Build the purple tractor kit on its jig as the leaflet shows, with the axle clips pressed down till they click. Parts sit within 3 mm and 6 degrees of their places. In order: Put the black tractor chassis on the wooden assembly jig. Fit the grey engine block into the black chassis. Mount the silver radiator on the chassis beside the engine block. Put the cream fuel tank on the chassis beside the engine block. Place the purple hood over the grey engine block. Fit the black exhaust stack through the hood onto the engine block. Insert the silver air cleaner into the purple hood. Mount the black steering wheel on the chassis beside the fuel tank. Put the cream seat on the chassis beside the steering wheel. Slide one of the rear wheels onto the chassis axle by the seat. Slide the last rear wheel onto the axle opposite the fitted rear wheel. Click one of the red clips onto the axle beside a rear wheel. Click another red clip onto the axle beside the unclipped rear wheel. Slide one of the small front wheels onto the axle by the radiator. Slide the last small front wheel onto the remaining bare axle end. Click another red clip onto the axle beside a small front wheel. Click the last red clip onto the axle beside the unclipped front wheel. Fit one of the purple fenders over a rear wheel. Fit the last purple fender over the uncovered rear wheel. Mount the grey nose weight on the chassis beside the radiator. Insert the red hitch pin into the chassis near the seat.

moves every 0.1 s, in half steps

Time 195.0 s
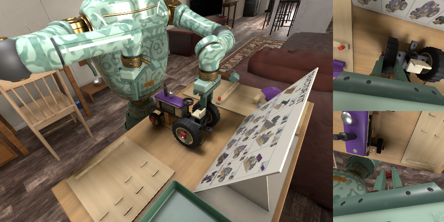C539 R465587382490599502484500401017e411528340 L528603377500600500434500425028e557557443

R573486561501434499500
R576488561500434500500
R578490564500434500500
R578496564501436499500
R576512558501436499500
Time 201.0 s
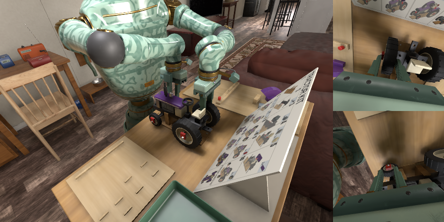C539 R497605408494600493576500435029e457533357 L528603377500600500434499425039e557557443

R492394491
R485392484
R476398471503498500500
R469404458
R458422443501500499500 L499484501
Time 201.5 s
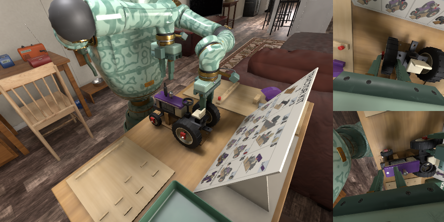C539 R492578399495600494576500435029e446515352 L528603377500600500434499425039e557557443

R449440430 L499462501500500500504
R442460420503500500500 L501440510
R439476417503500500500 L505426526500502500511
R437486414503500500500 L509446554
R435492413503500500500 L513484581501504499511
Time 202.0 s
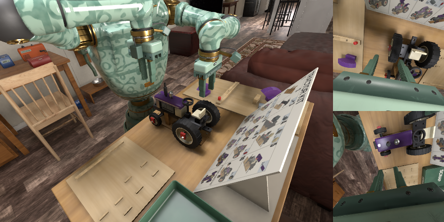C539 R476570377497600496576500435029e417510344 L530589386500600499433499425065e563547446

R434496411501500499500 L515516595503506500500
R434498411501500499500 L513530597501506501511
R432502413 L513536597501506501500
R431504414500500500500 L515536598503506500511e528532586
R432508413501500499500 L515536598503506500500
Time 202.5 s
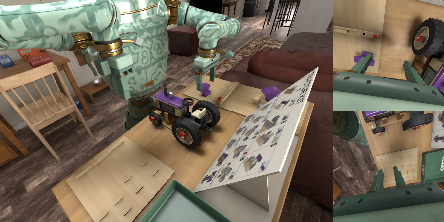C539 R459570356499600498576500435029e388514345 L534596409500600499430499429087e574553468

R431510411 L515538595503504500510
R431510414500500500500 L515536593503504500500
R434510417500500500500 L514534591501506501505
R444508431500500500500 L510528575
R458506449 L508520553501504499500
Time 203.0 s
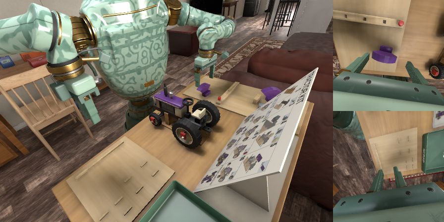C539 R441572332500600500576500435029e371520351 L538606434500600499426499432102e577558493

R476506468 L505512531
R491502487500502500500
hold
hold
L500514500
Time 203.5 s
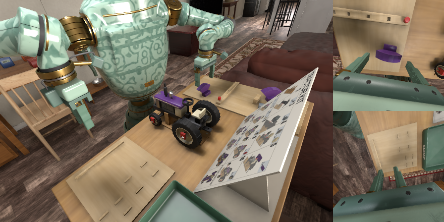C539 R439573330500600500576500435029e369521352 L538607436501600500426500433102e577558497

L499530499
L499538499
L500536500500500500491
L499528501
L499518501
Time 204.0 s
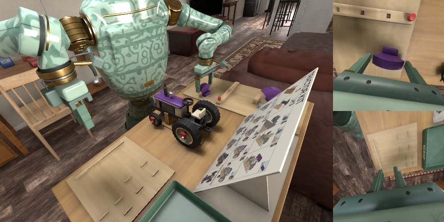C539 R439573330500600500576500435029e369521352 L538616436500600500426501433093e575563498

L500508500
L500502500
hold
L499500501500500500460
L499500501500500500460
L500498500500500500460
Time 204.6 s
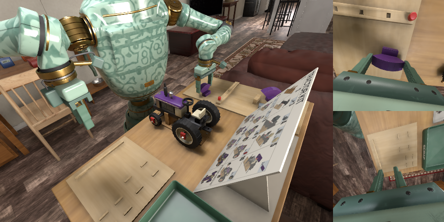C539 R439573330500600500576500435029e369521352 L538617436501600500426501433084e575564498

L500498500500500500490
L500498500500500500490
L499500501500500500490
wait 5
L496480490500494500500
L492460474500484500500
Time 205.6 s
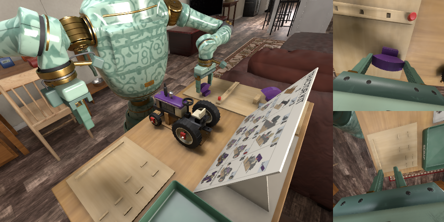C539 R439573330500600500576500435029e369521352 L538615435500600500427500432084e575563497

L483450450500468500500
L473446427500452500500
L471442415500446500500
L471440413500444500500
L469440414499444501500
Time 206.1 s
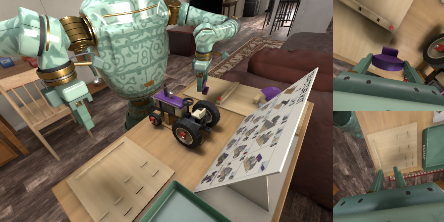C539 R439573330500600500576500435029e369521352 L531601416500600501462501407084e575553472

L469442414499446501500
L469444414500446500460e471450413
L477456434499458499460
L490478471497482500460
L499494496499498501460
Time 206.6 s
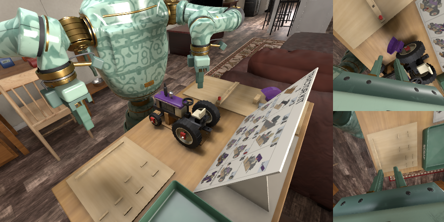C539 R438573329500600500576500435029e369521352 L524588398500600501501501400032e569542454

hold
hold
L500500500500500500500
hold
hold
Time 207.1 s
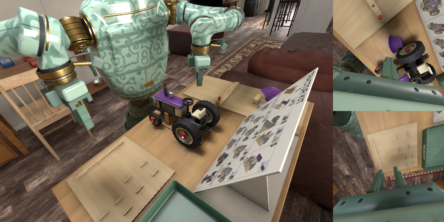C539 R439573330500600500576500435029e369521352 L525589398499600501501501400000e569542454

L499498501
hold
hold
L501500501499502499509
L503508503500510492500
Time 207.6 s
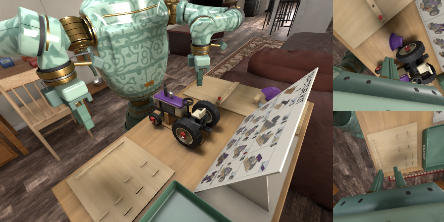C539 R439573330500600500576500435029e369521352 L525588398500600500500500400008e569542454

L505516506501522483514
L508524509497534473500
L510530510493544466516
L510534510490548463500
L511534509486548464516
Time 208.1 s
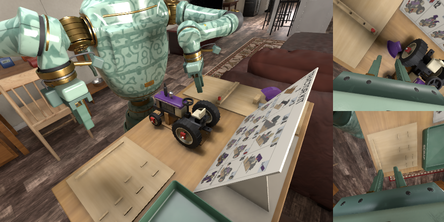C539 R439573330500600500576500435029e369521352 L527596400525597492467500405038e568545452

L510534507484550465500e499552517
L508532506480550467515
L506532503476548468500
L506532503473548471516
L503530503471548475500
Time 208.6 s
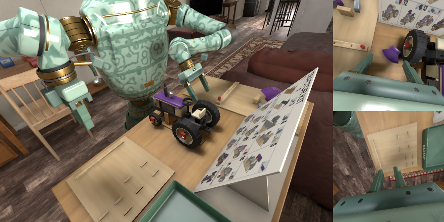C539 R439573330500600500576500435029e369522352 L529605401541581457428500430085e568562462

L501530504470548476514
L498530504467548479500e524502576
L497530503468546483504
L497532503476534489500
L498534504485520495500
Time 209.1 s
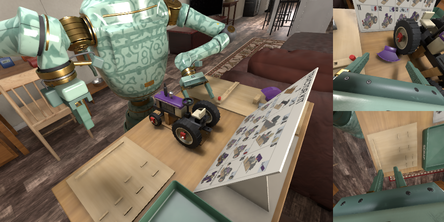C539 R439573330500600500576500435029e369521352 L529612401531559426407501462103e573565479

L500522503493510498500
L499508501
hold
hold
L506510486
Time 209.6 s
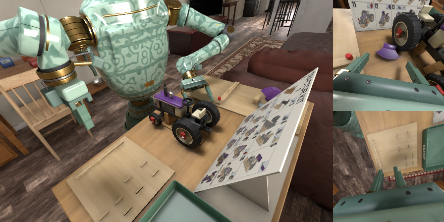C539 R439573330500600500576500435029e369521352 L529616402526555421405500468103e573565481

L512522469
L513526461
L513526461500500500490
L510520469
L506514480
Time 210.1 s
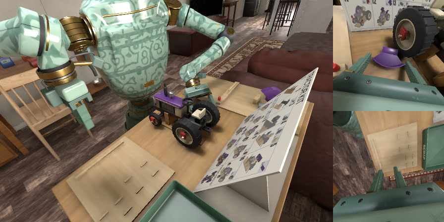C539 R439573330500600500576500435029e369521352 L532623392527555421405500468093e572566476

L503506492
hold
hold
L499498501500500500460
L499498501500500500460
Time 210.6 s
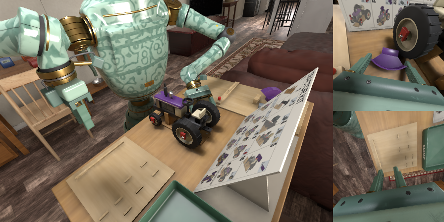C539 R439573330500600500576500435029e369521352 L533624391527555421405500468085e571566475

L499500501500500500490
L500500500500500500490
L500500500500500500490
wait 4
L495488518
L490476534
L487472536
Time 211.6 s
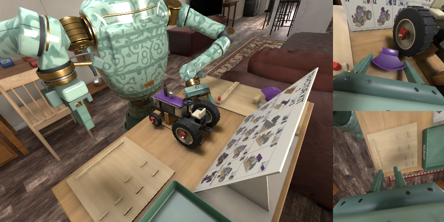C539 R439573330500600500576500435029e369522352 L532621395526555421405500468084e572566477

L489476532
L492486518
L497494506
hold
L500498500499500501500
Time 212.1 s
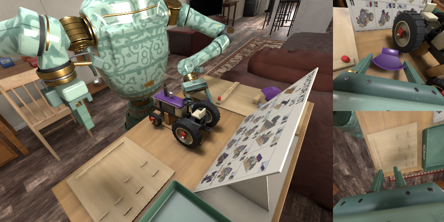C539 R439573330500600500576500435029e369521352 L530618399527555421405500468084e573566480

hold
hold
L500474500e506484495
L500448500503496500500e509474489
L503432494517482506500e504476469
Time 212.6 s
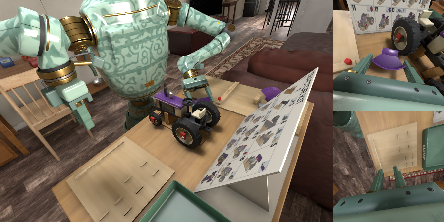C539 R439573330500600500576500435029e369521352 L530614399526555421405499468084e574563480

L505428490529466514500e494478440
L502440490537458520500e485474419
L500454492540454523500e481462412
L499462490539452527500e483446417
L498462489536450532500
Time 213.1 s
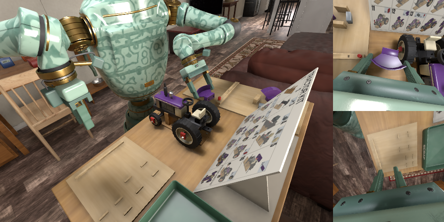C539 R439573330500600500576500435029e369522352 L531598396537583457425499434084e571553460

L495462488533450535500
L493462490530450538500
L489462488525450542500
L489464485521450543500
L489468483515452546500
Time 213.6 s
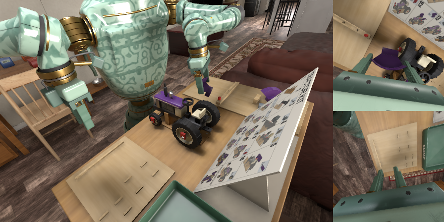C539 R439573330500600500576500435029e369522352 L529589393517598492459499409084e568538451

L489470483511452547500
L489472480508450547500
L490474477503450547500
L488478476497452547500
L490480474494452546500
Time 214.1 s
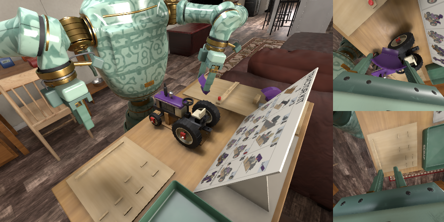C539 R439573330500600500576500435029e369522352 L525581387469595496510499400084e570540455

L494484473490452545500
L495488472486454543500
L494492470480454543500
L495496469476452542500
L498506469473452539500
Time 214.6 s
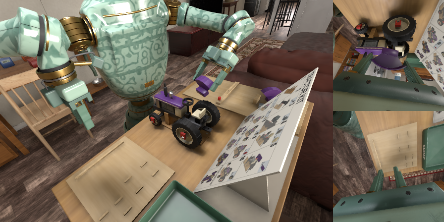C539 R439573330500600500576500435029e369522352 L524578378442573464553499415084e574553467

L501520469470454536500
L502546476474462527500
L501568486481474518500
L497568494488488508500
L497554500496496501500
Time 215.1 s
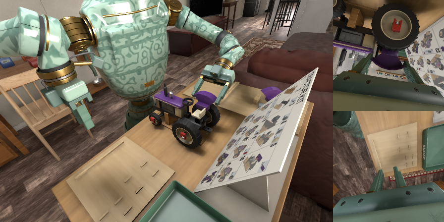C539 R439573330500600500576500435029e369522352 L525590373443550435575500434084e570572479

L497530503
hold
L499500501
hold
hold
L500502503
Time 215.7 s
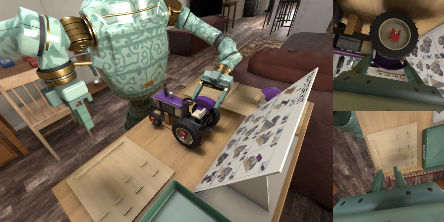C539 R439573330500600500576500435029e369522352 L525595373443550434576499434084e569574480

L500506503501500501500
L500508503
L500508503
L499508501
L500508500
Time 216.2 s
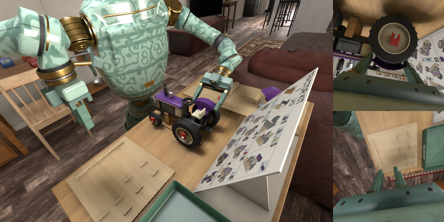C539 R439573330500600500576500435029e369522352 L525598373443550435576500435084e568575480

L500508500
L499508501
hold
L499506501501500499500
L500500500
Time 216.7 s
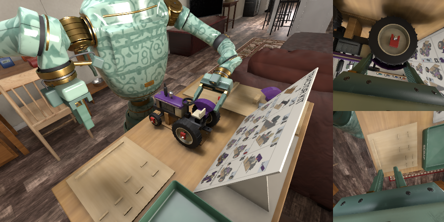C539 R439573330500600500576500435029e369522352 L525598373443550435576500434084e568575480

hold
L500500500500500500500
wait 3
L500500503500500500512
hold
hold
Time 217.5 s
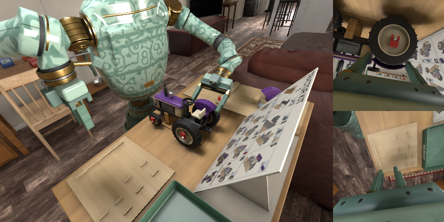C539 R439573330500600500576500435029e369522352 L525599373443550435575501434096e568575480

hold
L499490499
L500474500
L500456500
L500442500
